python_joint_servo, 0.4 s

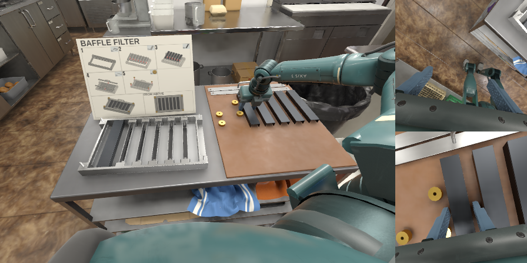R joints 95 71 -119 83 -99 50 41, 507 -519 25, 32 -14 -94, -41 -91 0, 46. L joints 100 70 -78 127 -74 105 -121, 337 277 239, 0 1 -100, 0 -100 -1, 110. Torso joints 413. Base. Head -30 46. Camera 99 -40 492, 60 -35 -72, -50 -87 0
right.servo_j([1.663, 1.245, -2.079, 1.441, -1.731, 0.873, 0.720])
right.gripper.move(0.046)
left.servo_j([1.748, 1.222, -1.362, 2.210, -1.296, 1.837, -2.111])
left.gripper.move(0.110)
torso.move(0.413)
base.move(0.000, 0.000, 0.000)
head.move(-0.525, 0.804)

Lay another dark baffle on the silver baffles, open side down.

right.gripper.move(0.007)
